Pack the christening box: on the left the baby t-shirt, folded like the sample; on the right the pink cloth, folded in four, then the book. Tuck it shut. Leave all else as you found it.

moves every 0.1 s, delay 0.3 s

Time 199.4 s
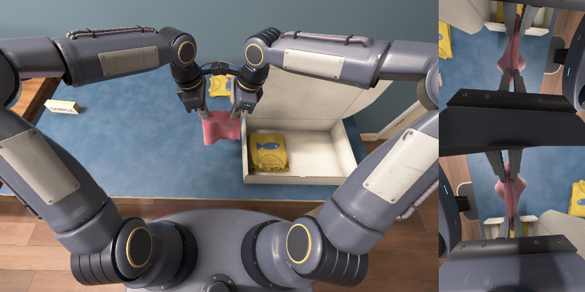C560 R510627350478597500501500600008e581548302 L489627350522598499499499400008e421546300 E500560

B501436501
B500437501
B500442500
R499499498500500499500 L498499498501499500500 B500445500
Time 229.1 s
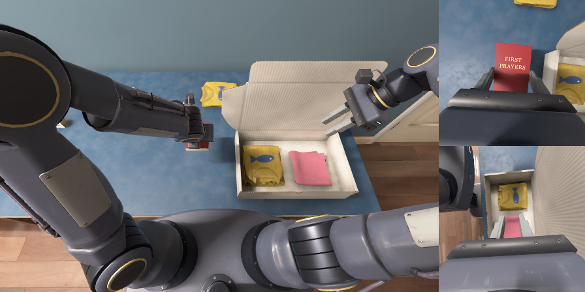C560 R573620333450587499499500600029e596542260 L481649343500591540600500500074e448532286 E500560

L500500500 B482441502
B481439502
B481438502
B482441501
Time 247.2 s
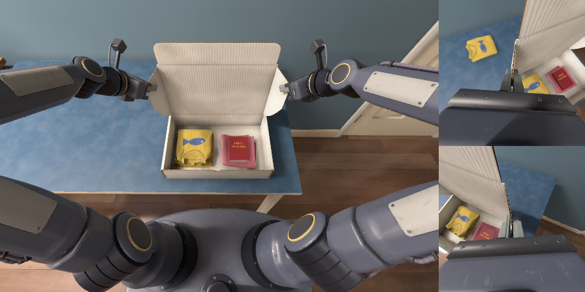C560 R549620373465571561587500550006e590539271 L447620373536571561586500450010e412537272 E500560

hold
R497499497500501500500 L503499497500495500500
R494499496500503500500 L504499496499489500500
R493499496500508500500 L505499496499487500500
R494499496500513500500 L505499497500487500500
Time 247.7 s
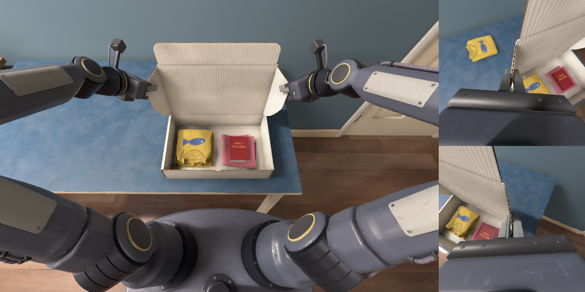C560 R549620372465571561587500549006e590539271 L447620373535570562587500451006e412537272 E500560

R494499496501513500500 L504500497500488500500
R496498498501508500500e489495499 L503499498500492500500
hold
R501499499500501500500
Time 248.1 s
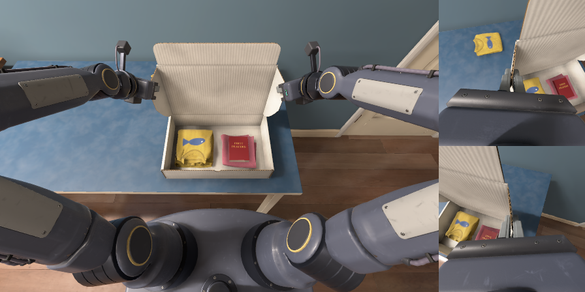C560 R547620371474571566593500537005e584536271 L449620372523571567595500468006e418534271 E500560

hold
hold
L500499499
R499500499500502500500 L500500499500498500500
R497500498500507500500 L501500499500493500500
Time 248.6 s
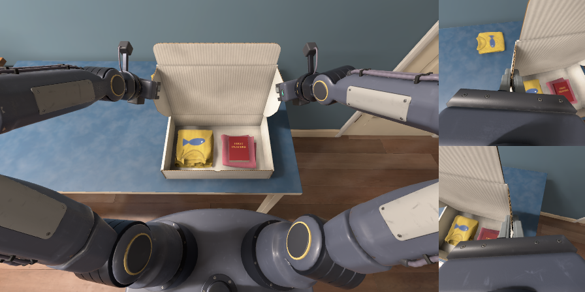C560 R546620371477571567595500532005e581535270 L449620372520571568596499473006e421533270 E500560

R495500497500511500500 L503500498501490500500
R494499498500513500500 L505499499501489500500e524494501
R495499499500514500500 L505499499500488500500e525494501
R494499499500516500500 L504499499500486500500e532494502
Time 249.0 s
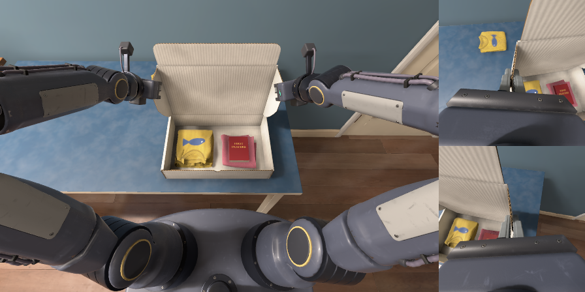C560 R545620371482571568597500526005e579534270 L449620372515571569598499479006e424532270 E500560

R494499499500518500500e490499509 L505499499500485501500e538494502
R493498500501519500500 L506499500500484501500e541496502
R493498500501519500500 L505499500501483500500e540499502
R492498500500518500500 L505498500501483500500e538500502
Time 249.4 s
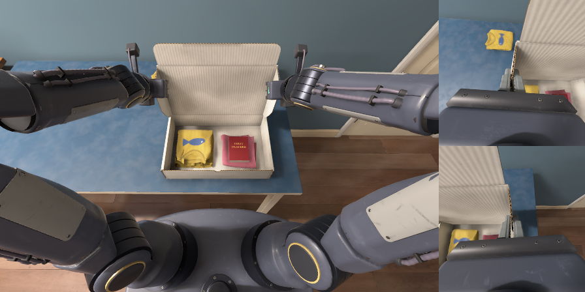C560 R543620370497571570600500504005e572532272 L451620372502571570600500498006e435529271 E500560

R493499500500517500500 L505498500501484500500
R493499501500516500500 L506499501500484500500
R494499501500514500500 L505499501500485500500
R494499501501514500500 L505499500500486500500
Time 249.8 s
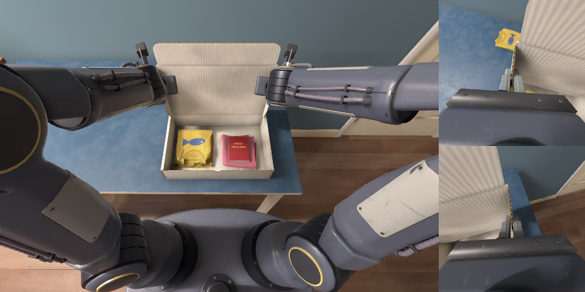C560 R540620371517571568597500476005e567532277 L453620372485571569598500522006e451529271 E500560

R495499501501513500500 L504499500500487500500
R495499501500511500500 L504499501500488500500
R496499501500510500500 L503499501500490500500
R497499501500508500500 L502500500500493500500
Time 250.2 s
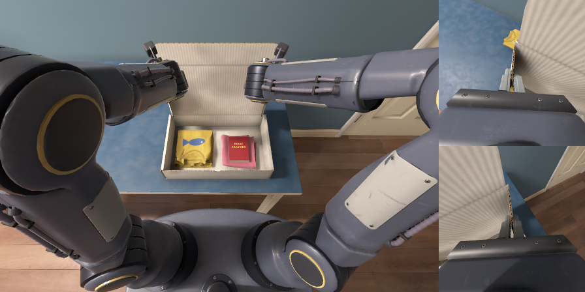C560 R538620371531571564590500456005e560532283 L455620373470571564591500542006e462530273 E500560

R498499500
L501499499
hold
hold
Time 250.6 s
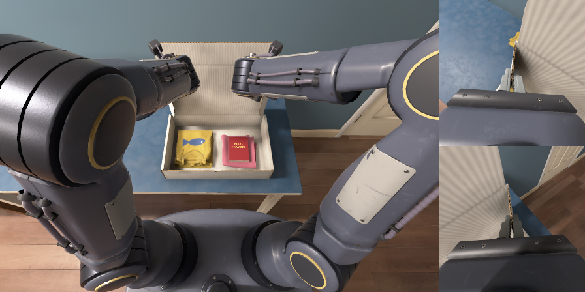C560 R537620372539571559583500445005e555533287 L456620373462571560585500553006e468532275 E500560

R499499499500499500540 L500499499500500500540
R499499499500499499540 L500499499500500500540
R500499499500498499540 L500500499501501500540
R500499499500496500540 L499500498501503500536
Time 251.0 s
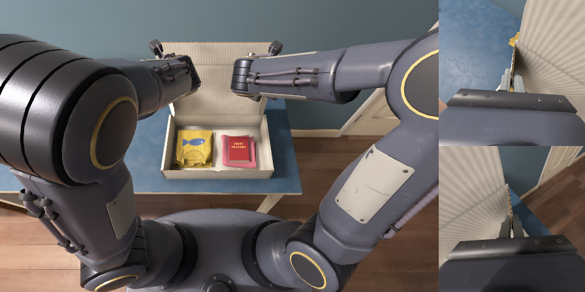C560 R537620372539571559584500445005e555533287 L456620373462571560585500553006e468532275 E500560

R502499497500493501540 L498499497500507500500
R503498496500490500532 L497498497500510500500
R503497495500488500500 L497498496500512500500
R504498495500487500500 L497498496500513500500
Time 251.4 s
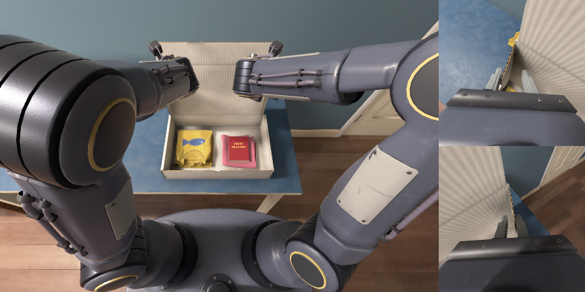C560 R537620372536571561586500449025e555533287 L456620373464570561586500550046e468532275 E500560

R504498495500486500500 L496497495500514500500
R504497496500487500500 L496497495500513500500
R504496495501489500500 L496496495500511500500
R503496495501491500500 L497496495500509500500
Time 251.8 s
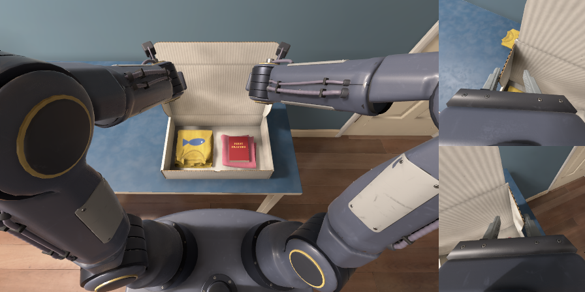C560 R539619371524571566594500466050e562532281 L455619372476571567594500533050e460529272 E500560

R501497497500495500500 L498497497500506500500
R500499499500498500500
R500499499 L500500499
hold
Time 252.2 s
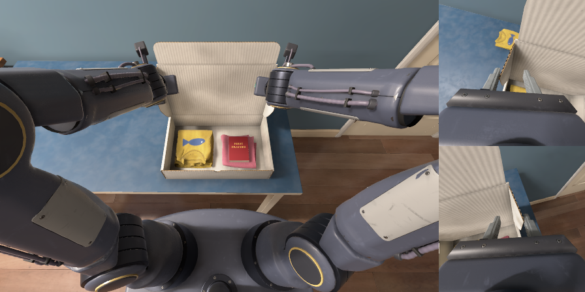C560 R540618369513570570598500481050e568531275 L453618370487571570598500518050e450528269 E500560

hold
R500497496500499500500 L500497496
R500494494500497500500 L499496493500501500500
R501493492500497500500 L499495491500502500500
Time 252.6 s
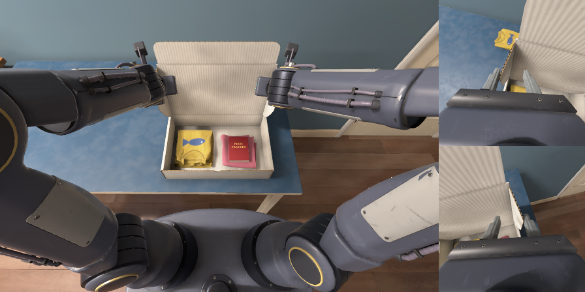C560 R540618369513570570598500482050e568531274 L453618370488571570599500517050e448528269 E500560

R501493491500497500500 L499494491500502500500
R501493491499496500500 L500493491500502500500
R502492491500495500500 L500493490500502500500
R502492492500495500500 L500492491500503500500
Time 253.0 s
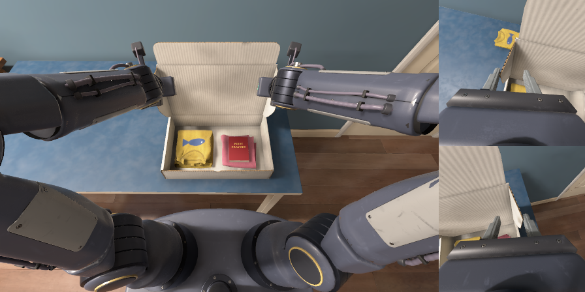C560 R541616367510570570599500486050e570531271 L453616368489571570599500515050e445528266 E500560

R502493493500495500500 L499492492500503500490
R503494494500494500500 L500491494500504500500
R504496496499493500500 L500490496500505500500
R506496497499491500500 L501488498500508500500
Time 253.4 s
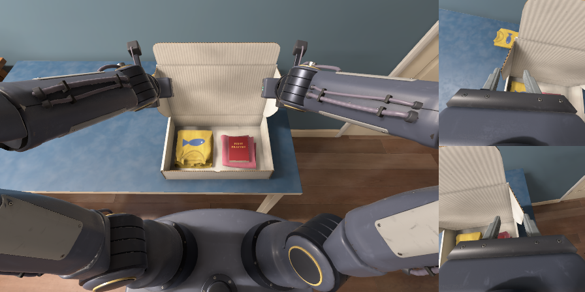C560 R541612364505571571600500493050e574531265 L453613364492571570599500511050e437528262 E500560

R506496497500490500500 L503486500499512501500
R507496497500489500500 L506483500499514501500
R509496497500489500500 L507482501499514501500
R510496497500488500500 L509480501499514502500
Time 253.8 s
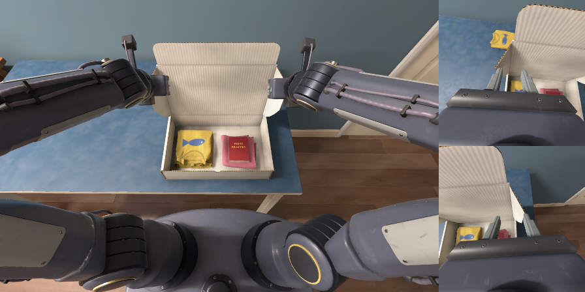C560 R543611362496571570600500505050e577532260 L453609363499571570600500501040e427530259 E500560

R510497498500488500500 L512479502499514502500
R509498499500488500500 L514478502499515501500
R509499499500488500500 L515478503499516501500
R510498500500486500500 L516478503499516502500
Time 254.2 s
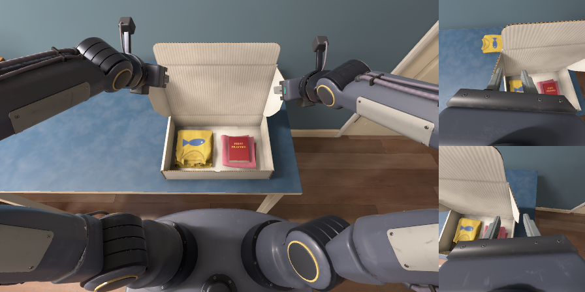C560 R547609361484571568597500522050e579532255 L457601364512572568598502479040e420532257 E500560

R511498501500485500500 L517479503498516502500
R511499503501485500500 L517481503498516501500
R511499505501485500500 L517482504499516501500
R510499506501485500500 L517485504499516501500
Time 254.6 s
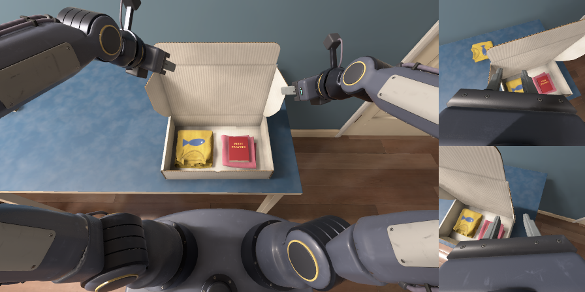C560 R552609362471572564591501540050e579532254 L464591366526574562590504457040e421532257 E500560

R509499506500485500500 L516488504499515501488
R506499506500484500500 L515492504499516501500
R503499505501484501500 L513496504499515501500
R501499505501483502500 L512498504499515501500
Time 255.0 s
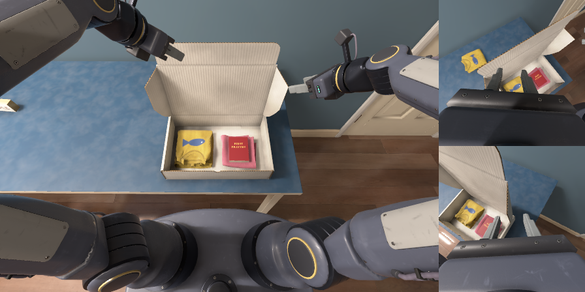C560 R556609364458571556580501560050e577532260 L471584368539576552578504437040e428530261 E500560

R500500505501482503500 L511499504499514501500
R499501505501481503500 L510499505499513501500
R499502505501482503500 L511499505499513501500
R499503505501483503500 L510500505499512501500e515503519
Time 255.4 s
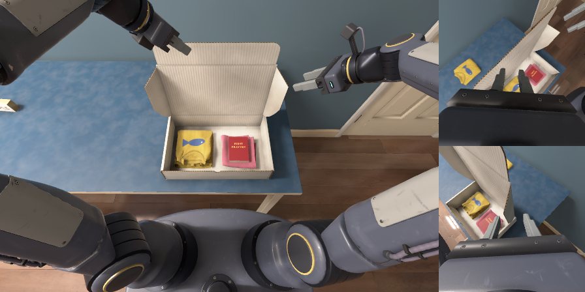C560 R558609367443570544563502578050e576533271 L477583370548578541561504421028e434529268 E500560

R499503505501482503500 L510500505499512501500
R499504505501483503500 L509500506499512501500
R498504505501484503500e501516531 L508500506499512501500
R498504505501484503500e500517530 L508499505499511500500
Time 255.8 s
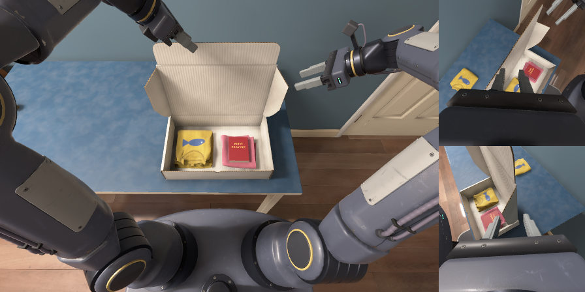C560 R558610370430566527539503592050e577537284 L482583373553579530545503411028e440530277 E500560

R498504505501485503500 L508499505500511500500
R498504505501485503500 L508500505500511501500
R498504504501486503500 L508500505499510501500
R498505504501487502500 L507500505499509501500
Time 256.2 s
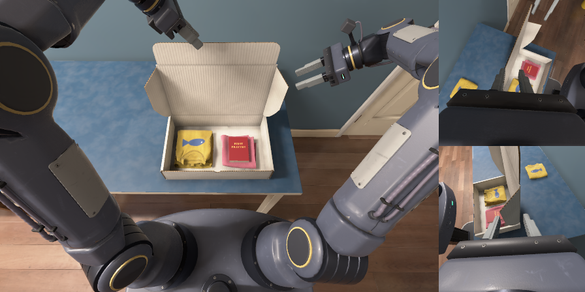C560 R557612372423563510514503599050e577543297 L486583376557580518528502404028e445532285 E500560

R498505504500488502500 L506500505499508501500
R497504504500488502500 L506500504499508500500
R497503504501489502500 L505500504500508500500
R497503503501491502500 L504500504500507500500
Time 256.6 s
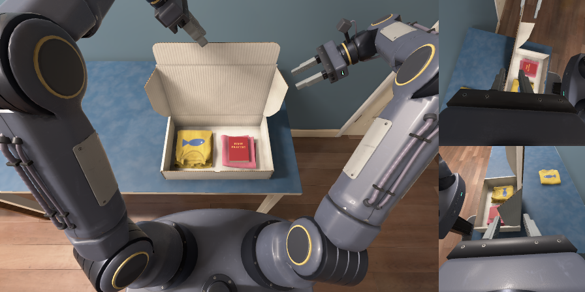C560 R557614374420560493493502600050e578551307 L489583378557582509513501401028e448536294 E500560

R498503502500492501500 L504500503499506500500
R499502501500495500500
L500500499500501500500
hold
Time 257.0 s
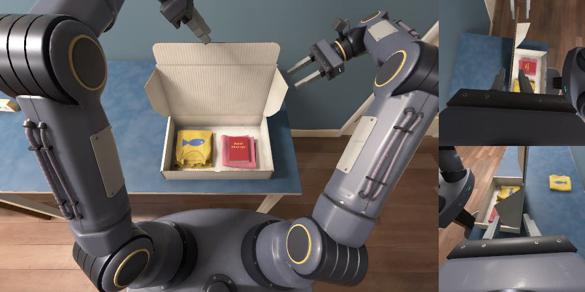C560 R556616376420557481478501597050e579559315 L492583381557582501502500400028e450540301 E500560

hold
L501503499500500501487
R499499499 L503507499500500502500
L505510498501500503500
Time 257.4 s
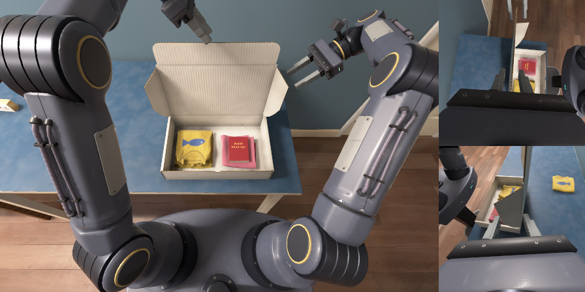C560 R556616377421557479474501597050e578561317 L492583381557582500500500400028e451541303 E500560

L506512497501500503500
L505512497500500503500
R499499499 L505512498500500504493
L505511499500500503500
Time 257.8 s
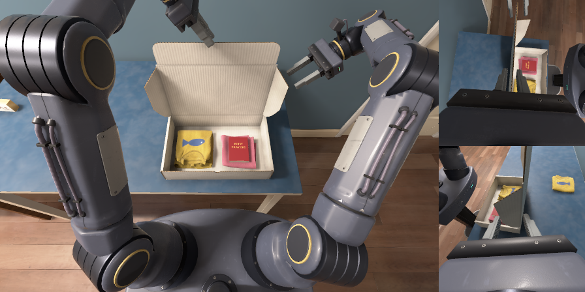C560 R556616377421557479475501597050e578561317 L494587381555584501500501400015e452541302 E500560

L505510499500500502500
L504509499
L504508498
L503506498
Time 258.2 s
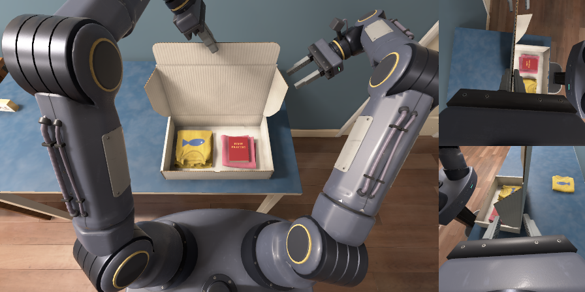C560 R556616377421557479475501597050e578561317 L496592381551586500500500400007e454541302 E500560

L502504499
hold
L500500499
Le505501501
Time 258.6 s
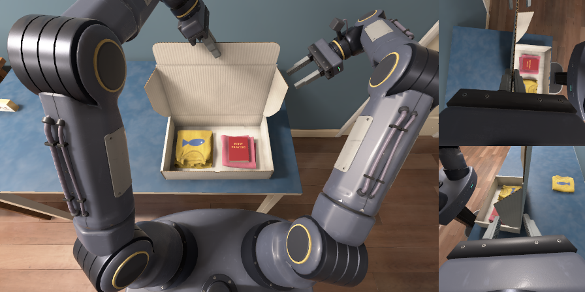C560 R556616377421557479475501597050e578561317 L498596380550586500500500400007e455542303 E500560

hold
hold
hold
L498499497503500501500
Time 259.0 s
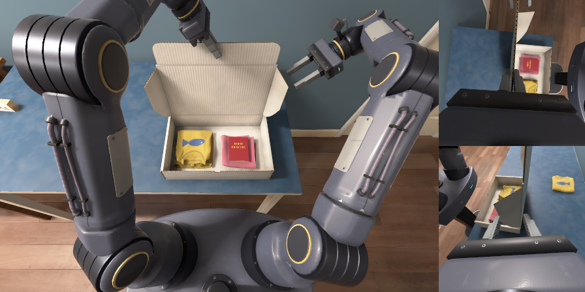C560 R556616377421557479475501597050e578561317 L499596381550586500500500400007e456542303 E500560

L498499496506500501500
L499499496509500500500
L499500496511500500500
L499500496513500500500
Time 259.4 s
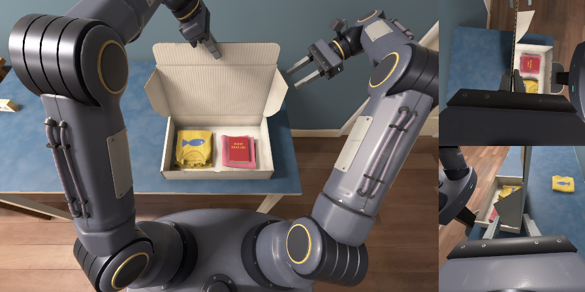C560 R556617377421557479475501597050e578561317 L498596380550587503500503400007e457541301 E500560

L499499495516500500497
L499500495517500500500
L499500495518500500497
L499500496520500500500
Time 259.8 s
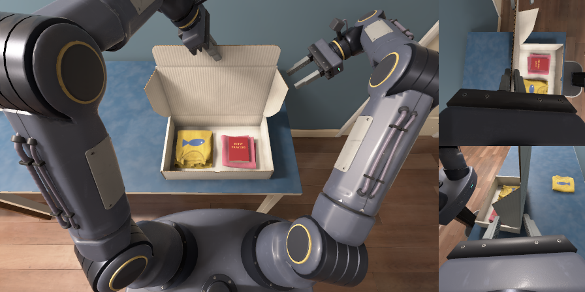C560 R556617377421557479475501597050e578561317 L498597379550585518500521402008e454536293 E500560

L499500495520500500505
L500500495519500500500
L500501495519500499500
L500502496518500499500
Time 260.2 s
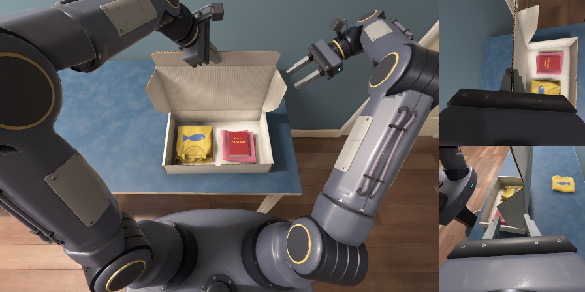C560 R556617377421557479475501597050e578562317 L498597377550577540500546411009e448531282 E500560

L500503496518500500497
L500503496518500500500
L500504497516500500500
L499504497514500500500
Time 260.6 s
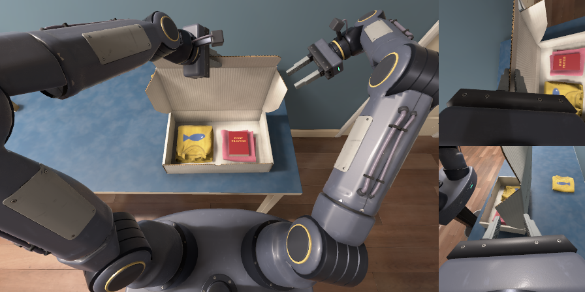C560 R556617377421557479475501597050e578562318 L498598375550564558500568426011e441530275 E500560

L499505497512500500500
L499504498512500500500
L499504498513500500500
L499504498515500499500
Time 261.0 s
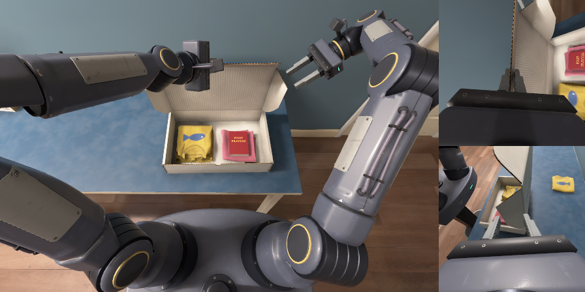C560 R556617377421557479475501597050e578562318 L498599374550550571499582443008e432531275 E500560

L499504498516500499500
L500505498516500499500
L500505499516500499500
L500505499517500500500
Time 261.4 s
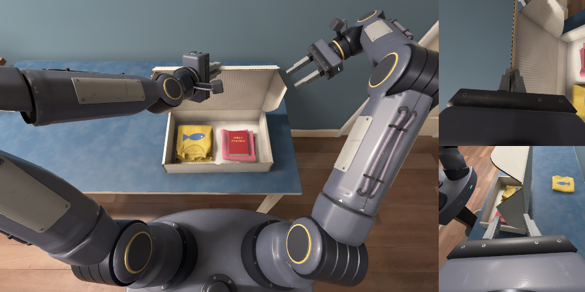C560 R556617377421557479475501597050e578562318 L498601373549534580499592462008e422535281 E500560

L500505499516500500500
L500506499516500500500e498520534
L500506500517500500500e499523537
L500506500517501499500
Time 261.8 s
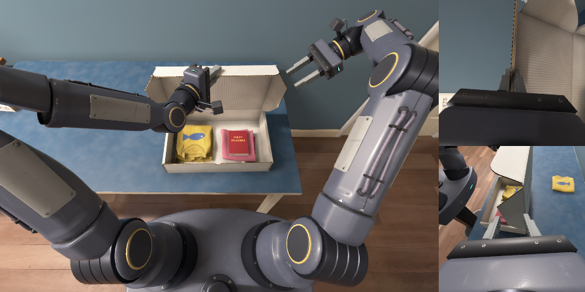C560 R556617377421557479475501597050e579562317 L498602372549514586499599485008e421539290 E500560

L500505500516501499500
L499505501516500500500
L499506501517500500500
L499506501517500499500
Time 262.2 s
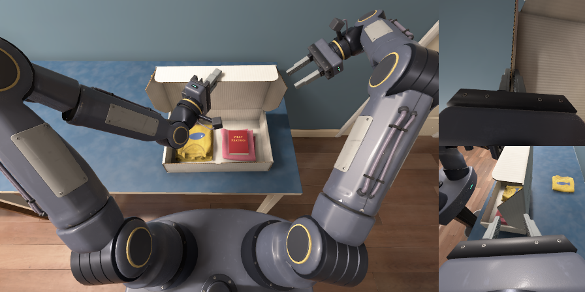C560 R556616377421557479475501597050e578561317 L498604371550492586499600509008e421548304 E500560

L499506502516500499500
L499505502517500500500e500533526
L500505502517500500500e500533523
L499505502517500500500e504530520
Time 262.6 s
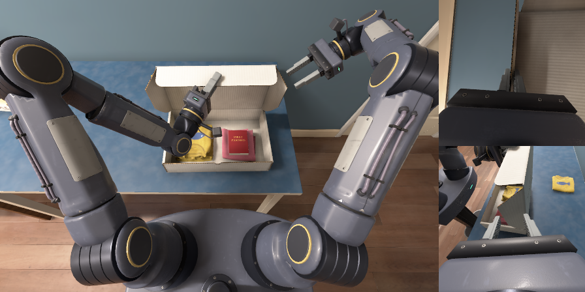C560 R556616377421557479475501597050e578561317 L498606371550472582500594533008e423558316 E500560

L499505501515500500500
L499504501514500500500
L499503501512500499500
L499502501510500499500
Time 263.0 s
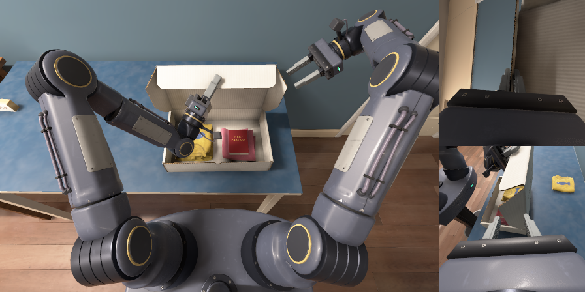C560 R556616377421557479475501597050e578561317 L498609372550453573499584555007e424571326 E500560

L500501500506500500500
hold
hold
L500501500498500499507
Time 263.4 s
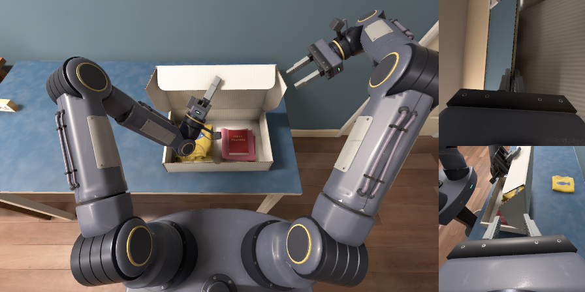C560 R556617377421557479475501597050e578561317 L498610373550442564500574567007e427578330 E500560

L500502501495500499515
L500501500491500499500
L500498498488500500519
L500496496486500500500
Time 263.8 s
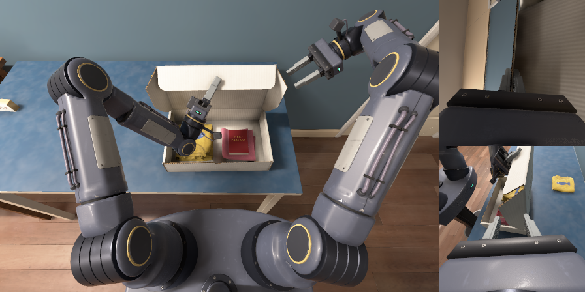C560 R556616377421557479475501597050e579561317 L498610373550443565500575566006e427578331 E500560

L499496495485500500509
L498496495484500500500
L498495495482500500508
L497495494482500500500
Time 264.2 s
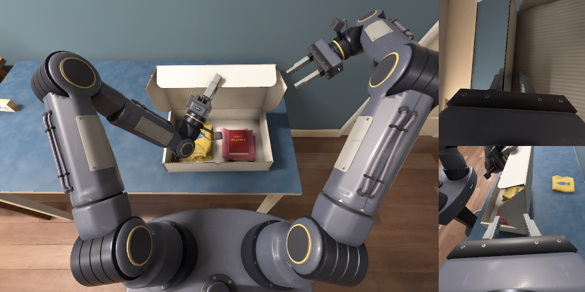C560 R556617377421557479475501597050e578561317 L499609373550456575500586550039e425572327 E500560

L497494493482501500500
L496494492482501500500
L495494490482500500500
L494493489482500500500e492471459
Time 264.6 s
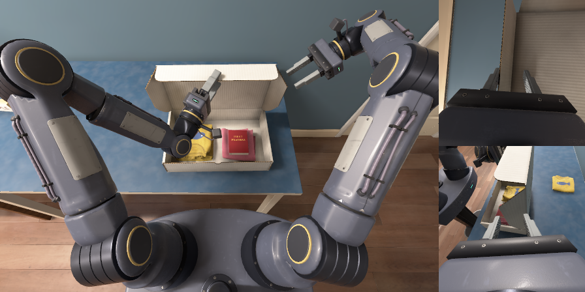C560 R556617377421557479475501597050e578561317 L498608371550478584500597526050e421560317 E500560

L494492488484500500500e492474457
L493491488485500500500e495477456
L493490487486500500500
L493490487488500500500
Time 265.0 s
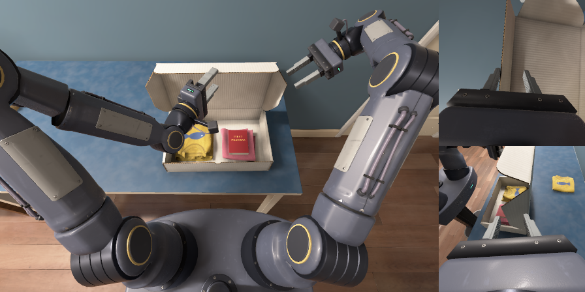C560 R556617377421557479475501597050e578562317 L496605367550501587500600499050e418547301 E500560

L494490489490500500500
L496493493
L498497497498500500500
hold
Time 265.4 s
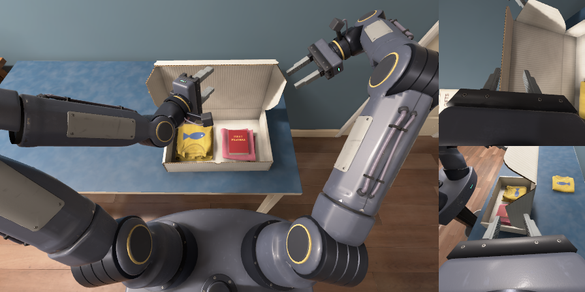C560 R556617377421557479475501597050e578562318 L493601362550518585500598479050e417537282 E500560

hold
L496497497497501500500
L492496494493502499500
L486496493492502499500
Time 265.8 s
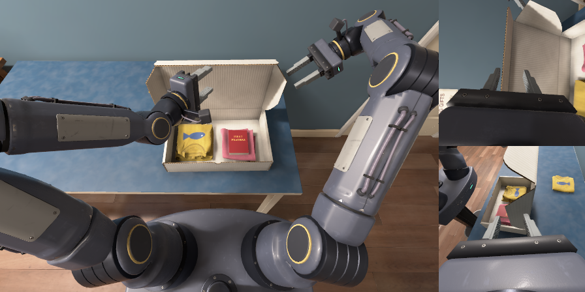C560 R556617377421557479475501597050e578562317 L492600361550521584500597476050e417536275 E500560

L483498495492503499500
L482499496493503499500
L482499497494502499500
L483499497494502499500
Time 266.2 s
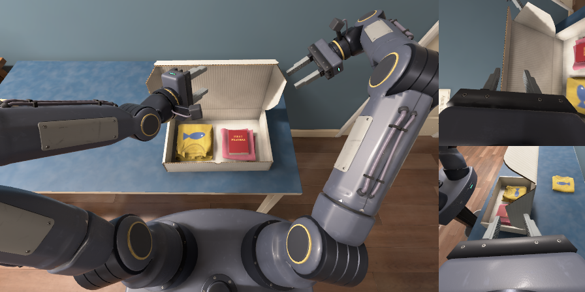C560 R556617377421557479475501597050e578562318 L488599359553528580501594466050e417534267 E500560

L483499497494502499500
L481499497494502499500
L480500497494502498500
L479500498493502498500
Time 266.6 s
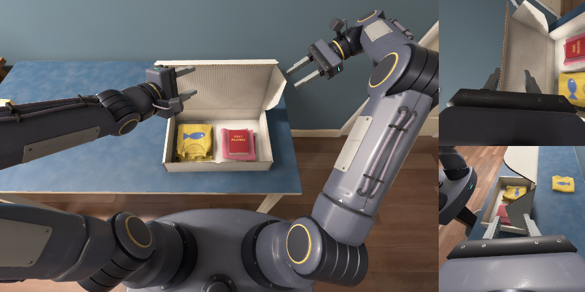C560 R556617377421557479475501597050e579562318 L480599358556535575501591458050e418533258 E500560

L477500498492503498500
L475500498491503499500
L474502499490503499500
L475502499490503498500
